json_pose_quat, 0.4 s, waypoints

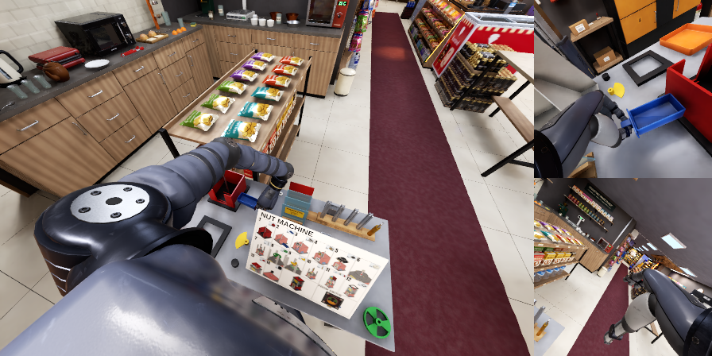R 460 -370 563, 52 24 -82, 74 35 57, 96, tips 15 -12 123, 21 106 124, 4 106 125, -13 107 122, -28 104 102. L 432 317 74, -3 29 -96, 99 14 1, 1, tips 16 -35 124, 16 -58 125, 6 -45 63, -10 -43 56, -22 -42 51. Base. Head 36 52. Camera 111 44 823, 50 36 -79, 58 -81 0
{"right": {"position": [0.460, -0.370, 0.563], "rotation": [0.162, 0.512, 0.805, 0.253], "gripper": 0.096, "thumb": [0.015, -0.012, 0.123], "index": [0.021, 0.106, 0.124], "middle": [0.004, 0.106, 0.125], "ring": [-0.013, 0.107, 0.122], "little": [-0.028, 0.104, 0.102]}, "left": {"position": [0.432, 0.317, 0.074], "rotation": [0.106, -0.647, -0.749, -0.100], "gripper": 0.001, "thumb": [0.016, -0.035, 0.124], "index": [0.016, -0.058, 0.125], "middle": [0.006, -0.045, 0.063], "ring": [-0.010, -0.043, 0.056], "little": [-0.022, -0.042, 0.051]}, "base": [0.000, 0.000, 0.000], "head": [0.624, 0.909]}

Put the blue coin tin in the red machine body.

{"left": {"position": [0.431, 0.317, 0.052], "rotation": [0.104, -0.648, -0.748, -0.102], "gripper": 0.000, "thumb": [0.020, -0.066, 0.110], "index": [0.022, -0.029, 0.110], "middle": [0.006, -0.044, 0.063], "little": [-0.021, -0.042, 0.051]}}
